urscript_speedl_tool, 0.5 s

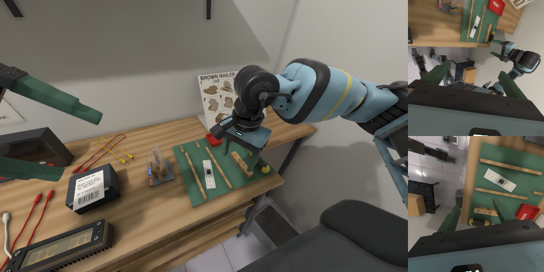R 97 303 265, -1 100 -1, -73 0 69, 75. L -191 133 140, 63 73 25, 68 -68 27, 110. Base. Head -21 39. Camera 471, 0 63 77, 100 0 0

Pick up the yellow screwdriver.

speedl(in_tool([-0.140, -0.023, -0.001, -0.01, -0.01, -1.16]), a=5) # right
rq_move(81) # right
speedl(in_tool([0.000, 0.000, 0.000, 0.00, 0.00, 0.00]), a=5) # left
rq_move(0) # left
set_base([0.000, 0.000, 0.000])
set_head([0.00, 0.00])
